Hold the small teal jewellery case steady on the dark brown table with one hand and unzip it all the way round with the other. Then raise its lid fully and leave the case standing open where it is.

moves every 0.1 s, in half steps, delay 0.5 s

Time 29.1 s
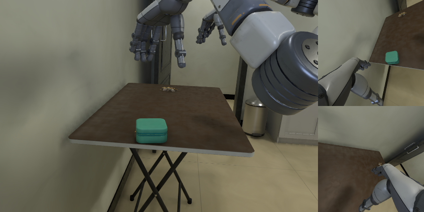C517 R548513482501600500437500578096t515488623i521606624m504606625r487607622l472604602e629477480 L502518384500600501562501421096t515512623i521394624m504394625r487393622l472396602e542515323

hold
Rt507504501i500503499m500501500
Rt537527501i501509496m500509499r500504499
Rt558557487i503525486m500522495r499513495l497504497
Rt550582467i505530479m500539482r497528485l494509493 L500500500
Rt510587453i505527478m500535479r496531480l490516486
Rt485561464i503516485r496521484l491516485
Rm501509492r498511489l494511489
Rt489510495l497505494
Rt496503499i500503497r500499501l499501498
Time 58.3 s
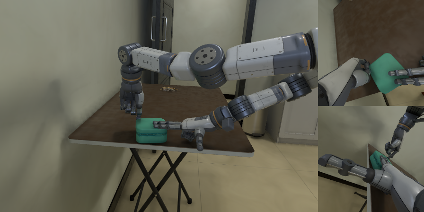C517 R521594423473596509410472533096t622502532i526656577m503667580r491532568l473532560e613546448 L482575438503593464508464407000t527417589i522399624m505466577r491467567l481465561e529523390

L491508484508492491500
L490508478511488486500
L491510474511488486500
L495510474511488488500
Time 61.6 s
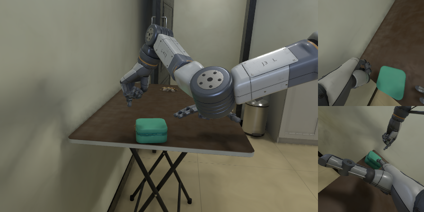C517 R541583442474596497404473491096t622502532i527644596m505653602r491532568l473532560e635536477 L486560434511599493583487445000t526418589i521401625m505466577r491467567l481465561e527532365

L514506503500464508500
L516508503502466509500
L514510501502468509500
R500502500 L514516501501470506500
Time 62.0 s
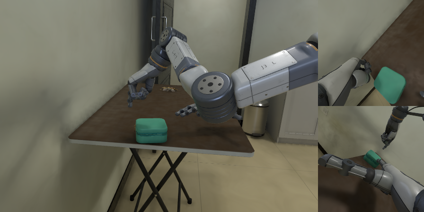C517 R542586452470595493408470476096t622502532i527644596m505653602r491532568l473532560e638525483 L490560434506600497595493468000t526418589i521401625m505466577r491467567l481465561e528535366

L512520502501474506500
L506528501501484504500
L502530500
L500520500
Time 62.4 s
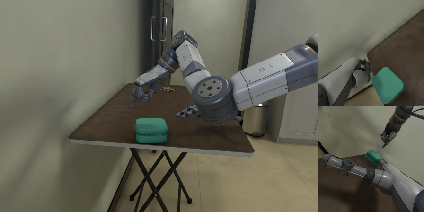C517 R542587452471595492408470475096t622502532i527644596m505653602r491532568l473532560e637524483 L493562435500600499600500493000t526418589i521401625m505466577r491467567l481465561e529538370

hold
hold
hold
L500500500
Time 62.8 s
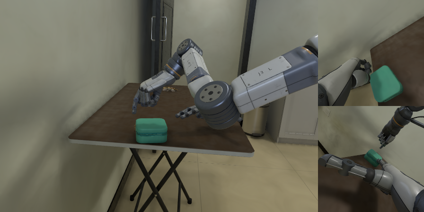C517 R542587452471595492408470475096t622502532i527644596m505653602r491532568l473532560e637524483 L494567435496600500599504510000t526418589i521401625m505466577r491467567l481465561e532541373

hold
L502498498
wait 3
Lt500500499
Lt496510514i499500501m501499499
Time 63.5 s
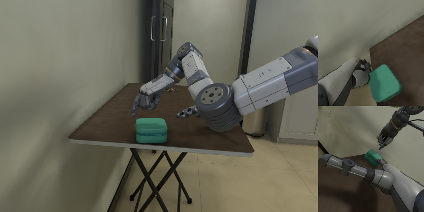C517 R542587452471595492408470475096t622502532i527644596m505653602r491532568l473532560e637524483 L494568435496600500599504509000t526418589i521401625m505466577r491467567l481465561e532542373

Lt491540533i497497500m501496499r500498500l500499500
Lt490570535i495494499m501493499r500497502l500498499
Lt491579519i496494498m500495497r499496500l499497499
Lt496558503m500495499l499499500
Lt499531496r500498500l500499500
Lt500512497r500498500l500499500
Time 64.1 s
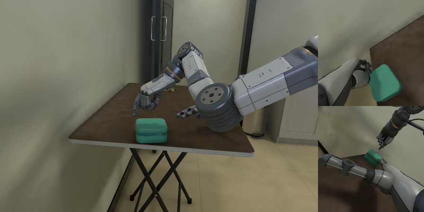C517 R542587452471595492408470475096t622502532i527644596m505653602r491532568l473532560e637524483 L495568435496600500600504509000t525423597i520401625m506465576r491467567l481465561e532542373

Ll500498500
hold
Lr500499499
hold
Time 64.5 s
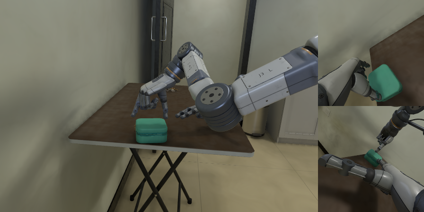C517 R542587452471595492408470475096t622502532i527644596m505653602r491532568l473532560e637524483 L495568435496600500600504509063t515505625i516397625m506458574r490463567l479463560e532542373

hold
Lr500499499
hold
hold
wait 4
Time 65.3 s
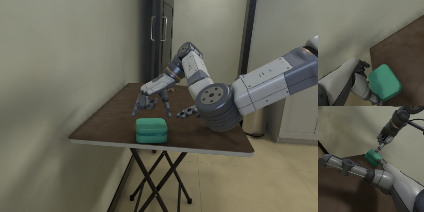C517 R542587452471595492408470475096t622502532i527644596m505653602r491532568l473532560e637524483 L495568435496600500600504509070t515512623i516397625m506457574r490460566l479461560e532542373

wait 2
L502506502500498500500
L502512502
L501518504500498500500
L501524504500498500500
L502526502
L500526500
L500524500
L500520500
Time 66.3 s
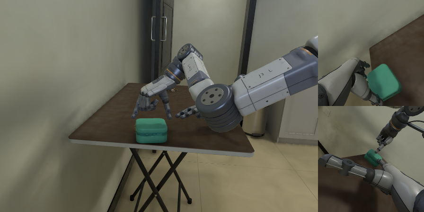C517 R542587452471595492408470475096t622502532i527644596m505653602r491532568l473532560e637524483 L495570435496600500599504510070t515512623i516397625m506457574r490460566l479461560e533543373

L500512500
L500506500
hold
L500502500i499498499
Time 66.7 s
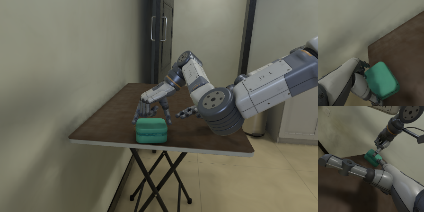C517 R542587452471595492408470475096t622502532i527644596m505653602r491532568l473532560e637524483 L495575436496600500599504511070t515512623i516397625m506457574r490460566l479461560e534545373

hold
Li499498499
Li500497499
Rl497500501 Lt500493502i500499500
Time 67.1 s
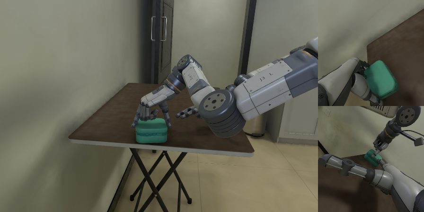C517 R542587452471595492408470475096t622502532i527644596m505653602r491532568l473532560e637524483 L495577436496600500599504511071t515512623i516396624m506457574r490460566l479461560e534546373

Lt500490503i500505502m500500499l500500499
Lt500489503i500508503m500500497r500500497l500500497
hold
Lm500500497r500500497l501500497
L498500500499498494500m500500497r500500497l501499497
L496496499501498486500m500500497
L494494501502500480500e491484504
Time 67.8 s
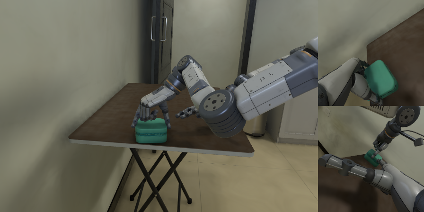C517 R542587452471595492408470475096t622502532i527644596m505653602r491532568l473532560e637524483 L495578436496600500599504511069t515509624i515395624m506457574r490460566l479461560e534546373

L494492499503502476500m500500498r499499498l500499499
L492492498504500472500
L490492500502500472500m500499498
L490492500502500472500
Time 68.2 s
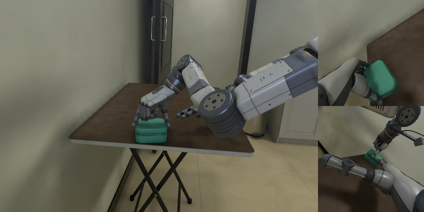C517 R542587452471595492408470475096t622502532i527644596m505653602r491532568l473532560e637524483 L495577436498600500599502512068t515509624i515396624m506457570r491460562l479461556e534545373

L490492498504500472500
L490494498503500474500
R498500500 L490496500501500474500
R488502498 L492496500501500476500
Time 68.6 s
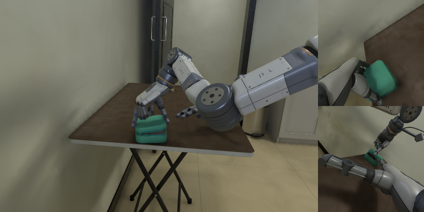C517 R542587452471595492408470475096t622502532i527644596m505653602r491532568l473532560e637524483 L494575436515599502598485511068t515509624i515396624m506457568r490459560l479459554e532542374

R473504492 L494498499502500480500
R459508490 L496500499
R451510488
R448510487
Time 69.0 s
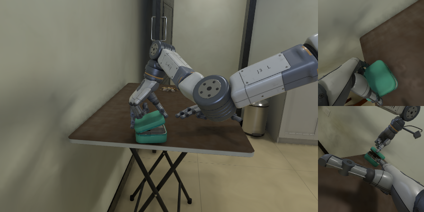C517 R542587452471595492408470475096t622502532i527644596m505653602r491532568l473532560e637524483 L492573435534594504593466510069t515509624i515396624m506456566r490459559l479459554e531538378

R448510487
R455508491e450488467
R466506495e468498475
R480502498e483502484
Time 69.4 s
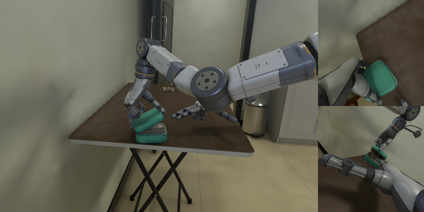C517 R537588451471595492408470475096t622502532i527644596m505653602r491532568l473532560e632524481 L491572435546588505588453510069t515509624i515396624m506456566r490459559l479459554e530535382

Re493500494
hold
hold
Lt500493502i500504502
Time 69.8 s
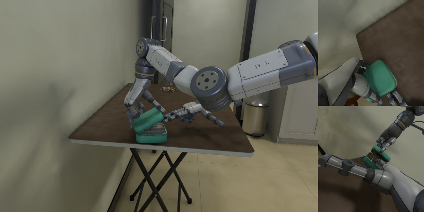C517 R526591448471595492408470475096t622502532i527644596m505653602r491532568l473532560e620521474 L491572435546589505588453510069t515510624i515396624m506456566r490459559l479459554e530535382

Lt500497501i500502501
Lt500501500i500499500
R500502500 Lt500502499i500498499
hold
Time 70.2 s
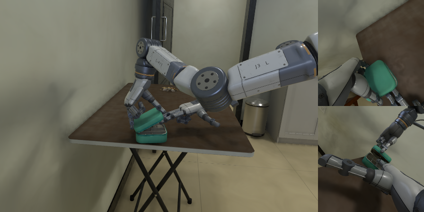C517 R523591448471595493408470475096t622502532i527644596m505653602r491532568l473532560e617521472 L491572435546589505588454510069t515510624i515396624m506456566r490459559l479459554e530535382

hold
hold
Li500497499
Li500496499
hold
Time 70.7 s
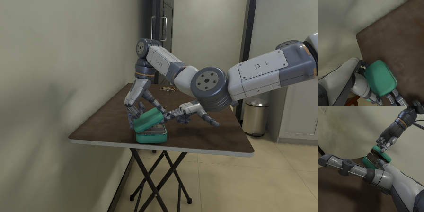C517 R523591448471595492408470475096t622502532i527644596m505653602r491532568l473532560e617521472 L491572435546589505588454510071t515511623i515395624m506456566r490459559l479459554e530535382

hold
Li500501500
Li500501500
hold
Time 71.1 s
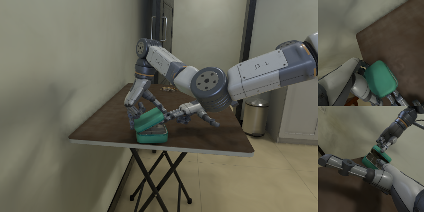C517 R523591448471595492408470475096t622501532i527644596m505653602r491532568l473532560e617521472 L491572435546589505588454510072t515513622i515396624m506456566r490459559l479459554e530535382

Lt500499500
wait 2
Lt501499500
L500500500
Lt501498500
Lt501496501
hold
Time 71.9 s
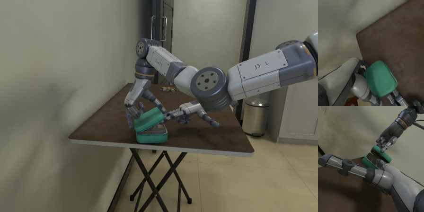C517 R523591448471595492408470475096t622501532i527644596m505653602r491532568l473532560e617521472 L491572435546588505588453510072t515512622i515394623m506456566r490459559l479459554e530535382

hold
hold
Lt500499500
hold
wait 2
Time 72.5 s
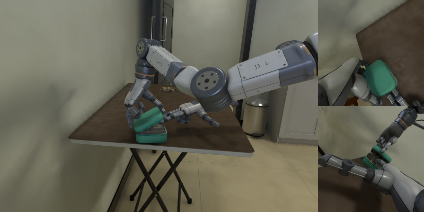C517 R523591448471595492408470475096t622501532i527644596m505653602r491532568l473532560e617521472 L491572435546588505588453510069t516509623i515394623m506456566r490459559l479459554e530535382

Lt499499500
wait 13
Lt500499500
hold
hold
hold
hold
hold
hold
hold
L500498500
L494488499
L486474499
L478458498
R500498500 L475446495t500503501m500500502r500500502l500501501
R498492500 L485440472t500504500m500501505r500501503l500502503
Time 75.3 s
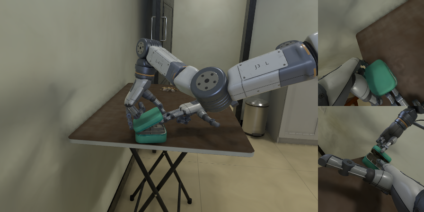C517 R523591448471595492408470475096t622501532i527644596m505653602r491532568l473532560e617521472 L491572435546589505588453510068t515508623i515394623m506456566r490459559l479459554e530535382

R496486501500500502500 L503438447500502502500m500500506r500502503
R492480500e505502503 L520446433502510509500m500500505r500501503l501501503e482498419
R489476502e505506503 L535458430503518515500t500501500m500500503e483492392
R487476501500500502500e502502500 L544474436501522516500r500500502e491486386
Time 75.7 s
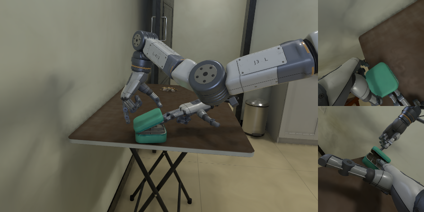C517 R523591448471595492408470475096t622501532i527644596m505653602r491532568l473532560e617521472 L488565435546588505588453510068t515508623i515394623m506456566r490459559l479459554e529531383

R485476503e496498497 L547482442500526518500m500500501l500500501e498476389
R483478503e493498494 L546488446502526519500r500499502l500500501e505468395
R481480502500500502500e491502492 L548490447502526519500e513464398
R477482501e490508490 L544492454501524516500e520462414
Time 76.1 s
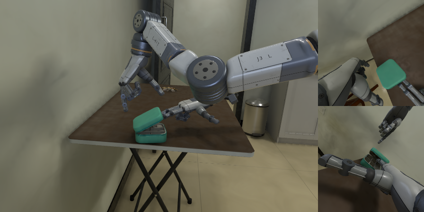C517 R522588448470595492408469475096t622501532i527644596m505653602r491532568l473532560e618521472 L490553424542591504590458505072t515512623i515394623m506456573r490461563l479461558e526528374

R475482501500500502500e489512485 L536494463501520515500
R475486501e489514483 L526494471502514511500
R475488501500500502500e488522479 L521496480501510506500
R478492499e488520479 L516508503502506511500
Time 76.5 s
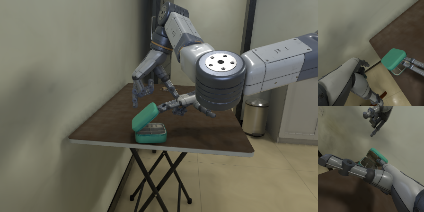C517 R519583448469595492409468475096t622501532i527644596m505653602r491532568l473532560e617521472 L499549411528596498595472488072t515512623i515394623m506456574r490460565l479461559e525523350

R485494501e491512486 L515522528505502515500
R510494502e512504511 L519536545506500522500
R536490501e537494538 L523542558507500526500
R563484503e557482559 L523546566508500530500
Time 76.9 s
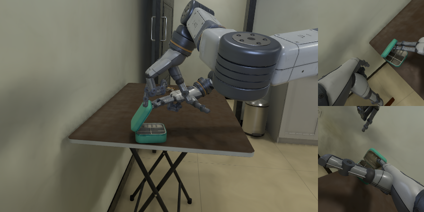C517 R513579448468594492409467475096t622501532i527644596m505653602r491532568l473532560e615523469 L506548403517598496595482475072t515512623i515394623m506456574r490460566l479461559e529514334

R579478504e571478564 L519546567510500531500
R584474507e578480557 L503542566509500526500
R585472511 L484540566506500522500
R582468517 L469528553503500513500
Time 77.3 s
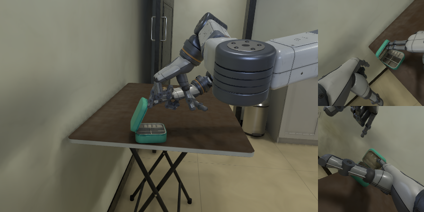C517 R513577448468594492409467475096t622501532i527644596m505653602r491532568l473532560e614526467 L509554410504600499596496473072t515512623i515394623m506456574r490460566l479461559e529517335

R580466519 L464514534
R570468517 L467502514
R560474514 L471494502
R547480512 L470490496
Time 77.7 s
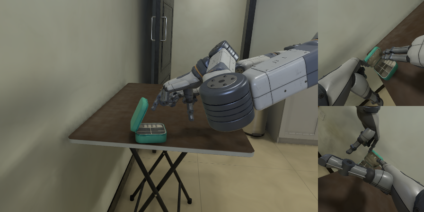C517 R528573450467594492409466475096t622501532i527644596m505653602r491532568l473532560e628522479 L511562423486599504595515473072t515512623i515394623m506456574r490460566l479461559e529532348

R533484507 L470492496
R518492504 L470496496
R506498501500500500500 L472498496
L472500496
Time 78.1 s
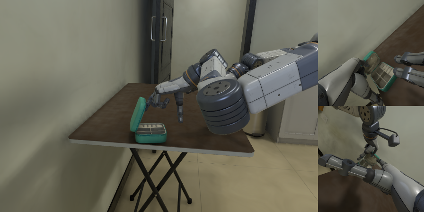C517 R546566454467594492409466475096t622501532i527644596m505653602r491532568l473532560e645519487 L503566431480598505594521473072t515512623i515394623m506456574r490460566l479461559e529536354

L472502496
L472506496
L474508497
L474510497
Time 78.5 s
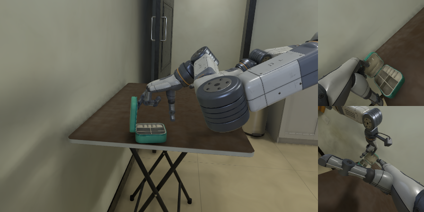C517 R552563456467594492409466475096t622501532i527644596m505653602r491532568l473532560e652517489 L497565430480598506594521473072t515512623i515394623m506456574r490460566l479461559e529534353

L474512497
L476514497
L478516498
L480514498
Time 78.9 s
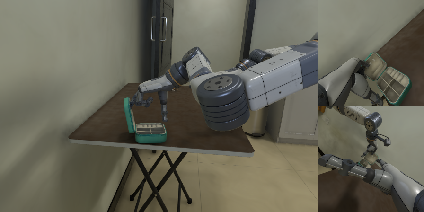C517 R552563455467594492409466475096t622501532i527644596m505653602r491532568l473532560e653517489 L491565429480598506594521474072t515512623i515394623m506456574r490460566l479461559e528533352

L486512499
L494508501
L498504500
hold
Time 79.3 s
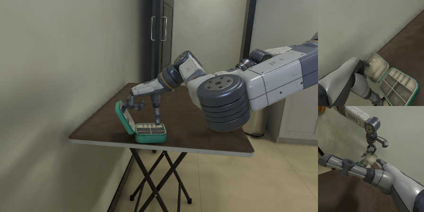C517 R552563456467594492409466475096t622501532i527644596m505653602r491532568l473532560e652517489 L486568429480598506594521474072t515512623i515394623m506456574r490460566l479461559e528533351

hold
hold
L516484501
L534468503
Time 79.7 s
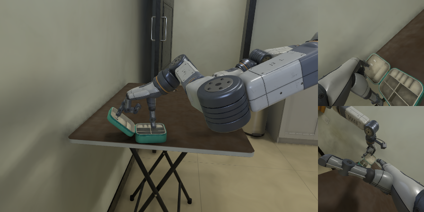C517 R552563455467594492409466475096t622501532i527644596m505653602r491532568l473532560e652517489 L483570429480598506594521474072t515512623i515394623m506456574r490460566l479461559e529534352

L550456494
L559452483
L561452470
L560456457
L558458447
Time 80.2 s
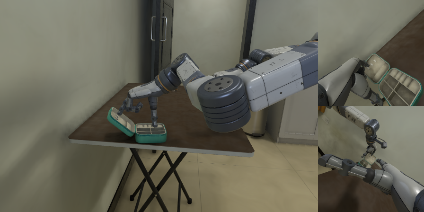C517 R552563455467594492409466475096t622501532i527644596m505653602r491532568l473532560e652517489 L485568429480598506594521474072t515512623i515394623m506456574r490460566l479461559e529534351

L554462446
L547468450
L541472457
L531480468
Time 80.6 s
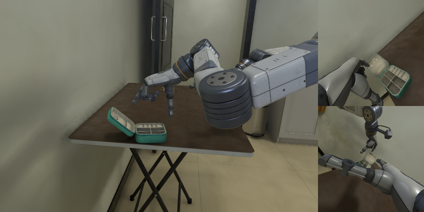C517 R552563455467594492409466475096t622501532i527644596m505653602r491532568l473532560e652517489 L498558424479598506594521474072t515512623i515394623m506456574r490460566l479461559e528531348

L521486480
L510492490
hold
hold
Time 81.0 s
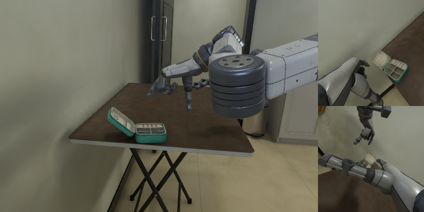C517 R552563455467594492409466475096t622501532i527644596m505653602r491532568l473532560e652517489 L509550413479598506594521474072t515512623i515394623m506456574r490460566l479461559e529523339

hold
hold
hold
hold
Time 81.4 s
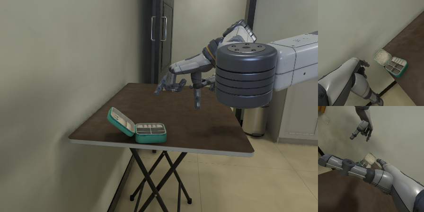C517 R552563455467594492409466475096t622501532i527644596m505653602r491532568l473532560e652517489 L513548409480598506594521473072t515512623i515394623m506456574r490460566l479461559e530518334

hold
hold
hold
hold
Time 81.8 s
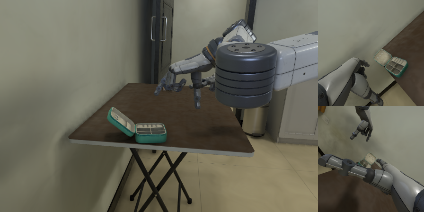C517 R552563455467594492409466475096t622501532i527644596m505653602r491532568l473532560e652517489 L513548409480598505594521474072t515512623i515394623m506456574r490460566l479461559e530518334

hold
hold
hold
hold
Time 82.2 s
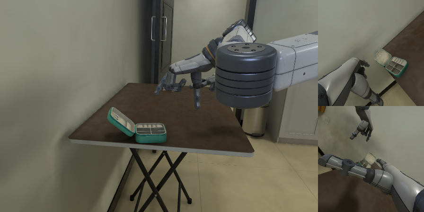C517 R552563455467594492409466475096t622501532i527644596m505653602r491532568l473532560e652517489 L513548409480598505594521474072t515512623i515394623m506456574r490460566l479461559e530518334

done
